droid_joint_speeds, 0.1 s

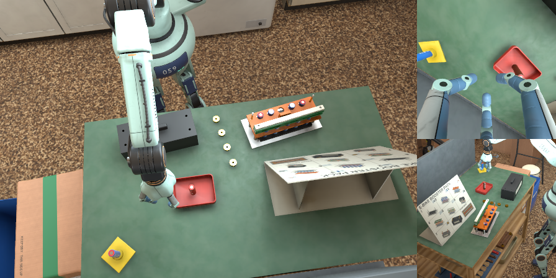R joints 24 44 76 0 49 -102, 579 -269 149, 11 -8 -99, 21 98 -5, 40, tips 0 -28 147, 24 14 147, -24 14 147. Torso joints 321. Base. Camera 850 -241 1097, -35 18 -92, 51 86 -3

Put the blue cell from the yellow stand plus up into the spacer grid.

[0.39, 0.26, -0.46, 0.11, -0.02, -0.57, 0.72, 0.000, 0.000, 0.000, 0.000, 0.000, 0.000, 0.000, 0.000, 0.000, 0.000, 0.000, 0.000, 0.00]
